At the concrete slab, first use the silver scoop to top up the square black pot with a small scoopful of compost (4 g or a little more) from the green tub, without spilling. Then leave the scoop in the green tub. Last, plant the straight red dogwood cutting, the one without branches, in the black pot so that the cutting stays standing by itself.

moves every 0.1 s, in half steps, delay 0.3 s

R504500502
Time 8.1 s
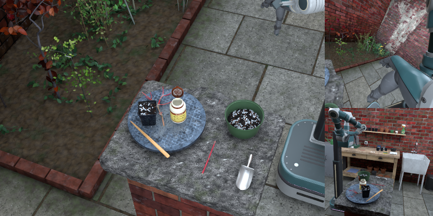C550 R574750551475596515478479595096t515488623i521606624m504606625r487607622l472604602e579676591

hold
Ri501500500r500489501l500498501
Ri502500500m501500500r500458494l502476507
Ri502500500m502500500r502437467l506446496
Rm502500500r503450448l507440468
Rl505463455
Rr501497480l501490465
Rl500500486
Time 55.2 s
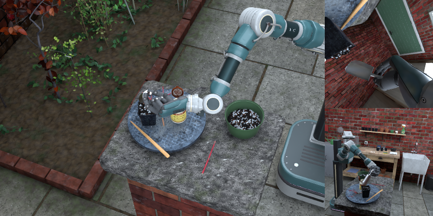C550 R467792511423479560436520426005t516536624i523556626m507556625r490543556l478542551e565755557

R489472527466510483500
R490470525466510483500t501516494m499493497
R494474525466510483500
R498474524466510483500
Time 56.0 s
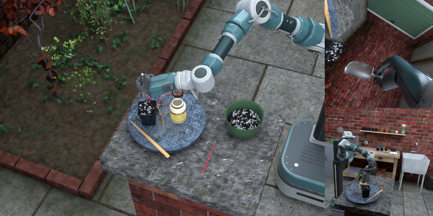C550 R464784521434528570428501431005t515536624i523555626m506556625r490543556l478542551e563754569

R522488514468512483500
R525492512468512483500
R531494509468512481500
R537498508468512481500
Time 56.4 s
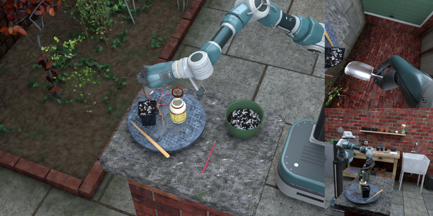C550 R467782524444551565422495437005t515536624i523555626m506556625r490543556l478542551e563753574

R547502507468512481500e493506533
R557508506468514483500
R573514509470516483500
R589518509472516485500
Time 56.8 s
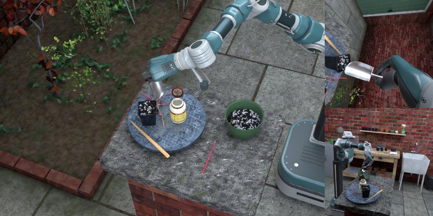C550 R473783525455569557417492444005t515536624i523555626m506556625r490543556l478542551e563753580

R602524510477514486500
R605528509481514490500
R606532511487514491500e502506542
R605532509491514495500e501506534
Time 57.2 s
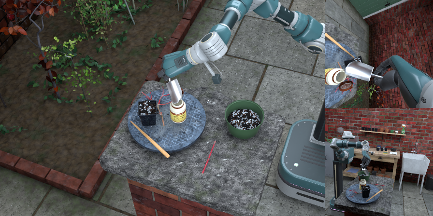C550 R493789526470585544411491456005t515536624i523555626m506556625r490543556l478542551e564753591

R605534509496512496500
R607534509498512498500
R607534509498510498500
R607534507498510498500
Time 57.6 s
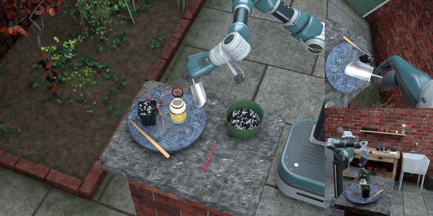C550 R512795527476588541407491464005t515536624i523555626m506556625r490543556l478542551e565753599

R603534508500510498500
R599534508500510498500
R587528507500510498500e505490487
R571522505500508498500
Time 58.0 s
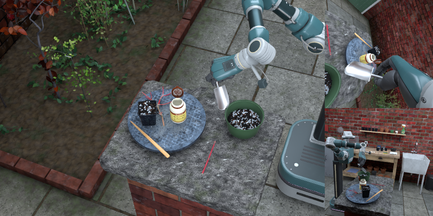C550 R536803529480589541405491472005t515536624i523555626m506556625r490543556l478542551e568750600

R551516503
R534512503500502498500
R518504502
R508500501500502500500
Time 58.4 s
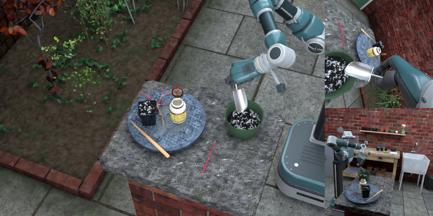C550 R548807530482589541403491476005t515536624i523555626m506556625r490543556l478542551e569747597

hold
hold
hold
hold
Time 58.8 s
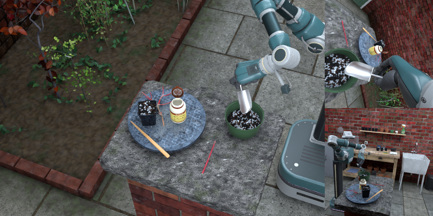C550 R550808530483589541403492477005t515536624i523555626m506556625r490543556l478542551e570746596

R502510502498500500500
R502524500496500500500
R502540498494500501500
R504552496492502501500
R506556497490502499500
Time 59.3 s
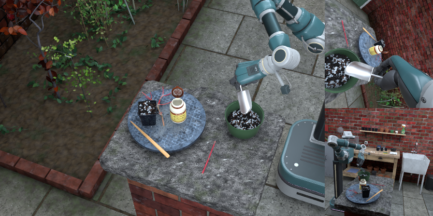C550 R550810530483590540403491477005t515536624i523555626m506556625r490543556l478542551e569747596

R506552495488502499500
R503542494486500497500
R503536492486500497500
R503526494486500497500
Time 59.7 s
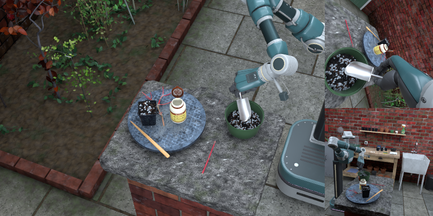C550 R551822528483593533403490479005t515536624i523555626m506556625r490543556l478542551e565751594

R506520495490500499500
R504510498494500499500
hold
R502498500
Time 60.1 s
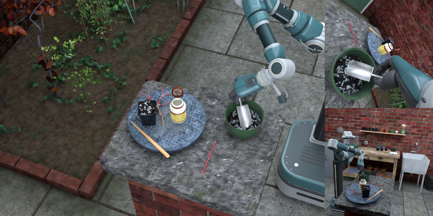C550 R551828527485595526403490480005t515536624i523555626m506556625r490543556l478542551e563755596

hold
hold
Rt504516494
hold
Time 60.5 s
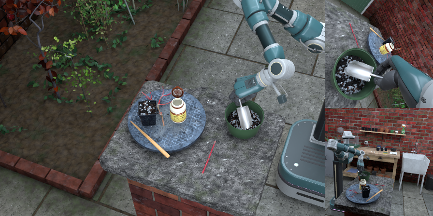C550 R551828527485596525403490480005t515536624i523555626m506557625r490543556l478542551e562755596

Rt503515495i499491496m500493497
Rt501507498i499496498m500497498
Rt499500500i499500500m500501500
Rt500499500i499501500
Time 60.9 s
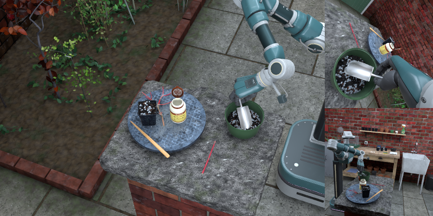C550 R551828527485596525403490480006t516535624i524555626m506556625r490543556l478542551e562755596

Rt500498500i500502500m500502500
Rt500498500i500502500m500502500
Rt500497500i500504500m500504500
Rt500492500i500511500m500508500r500498504l500498504
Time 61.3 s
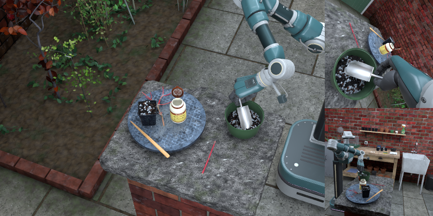C550 R551828527485596525403490480010t515533624i523558626m506559625r490543556l478542551e562755596

Rt500494500i500509500m500508500r500499504l500499503
Rm500505500r500498507l501498506
Rr500499504
Rr500500503l500500503
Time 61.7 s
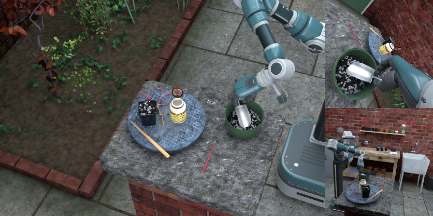C550 R551828527485596525403490480024t515527624i523566626m506566625r490542559l478540554e562755596

Rr500500502l500500502
R504492500r500500502
R506484497r500500502
R506470495r500500502l501500501
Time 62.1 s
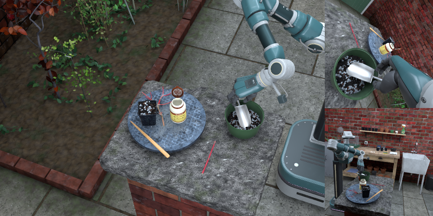C550 R551828527485596525403490480027t515526624i523568626m506568625r490541564l478539558e562755596

R508456495r500499501
R508442495
R508434495
R508436495
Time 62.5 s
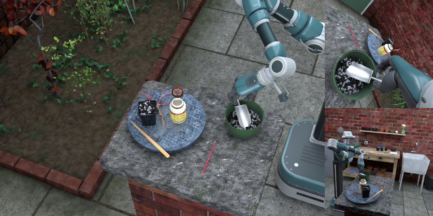C550 R551823526485596525403490480027t515526624i523568626m506568625r490541566l479539559e564753596

R506442495e511490509
R504456498e507496507
R504470500e505498506
R504482500
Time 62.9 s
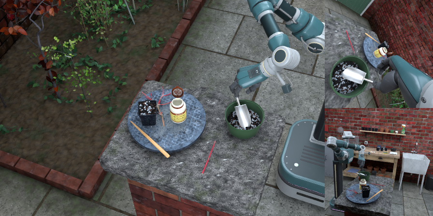C550 R552809524485596525403490480027t515526624i523568626m506568625r490540566l479539560e568749598

hold
hold
hold
hold
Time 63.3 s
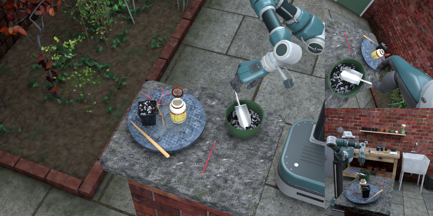C550 R552806524485596525403490480027t515526624i523568626m506568625r490540566l479539560e569748598

hold
R502500502
hold
hold
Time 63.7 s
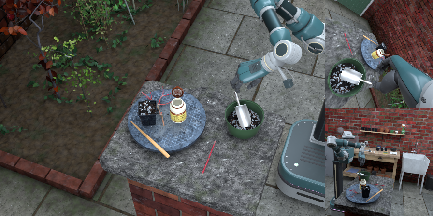C550 R552806524485596525403490480027t515526624i523568626m506568625r490540566l479539560e569748598

R504500500
hold
hold
hold
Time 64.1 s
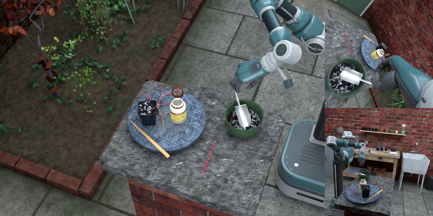C550 R552806524485596525403490480027t515526624i523568626m506568625r490540566l479539560e569748598

hold
hold
hold
hold
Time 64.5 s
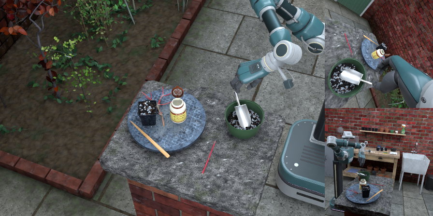C550 R552806524485596525403490480027t515526624i523568626m506568625r490540566l479539560e569748598

Rt500494501i500508501m500495497
Rt500482502i497521502m499482483
Rt500470501i494530500m499476463
Rt501469498i494528497m500483460
Ri495516496m501497472
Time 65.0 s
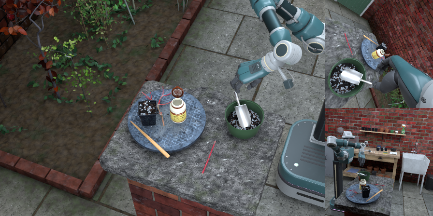C550 R552806524485596525403490480031t515522625i523573627m506564623r490540566l479539560e569748598

Rm501499488
Rm500500494
hold
hold
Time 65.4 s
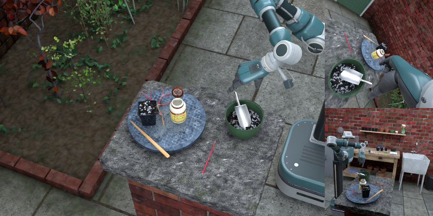C550 R552806524485596525403490480069t515490624i516604624m506544579r490540566l479539560e569748598

Rm500500499
hold
Rt500503501
R500500498498502500500t500510501i500494501
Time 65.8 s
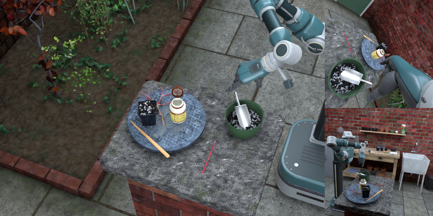C550 R552806524485596525403490480071t515488623i515605624m506543575r490540566l479539560e569748598

R495500492496504500500t500515501i500489502
R486510481492506499500t500512499i500488501
R479526468488510497500t499509494i499488494
R467538455481516496500t500510488i500489490
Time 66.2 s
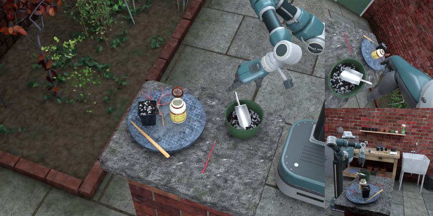C550 R552806524485596524402490481062t516495625i515601625m506543575r490540566l479539560e568748598

R456542444476522496500t500511484i500489483
R449534437474526497500t501509488i501490488
R447520435472526497500t501511493i501490493
R447510435472528497500t501510498i502490499
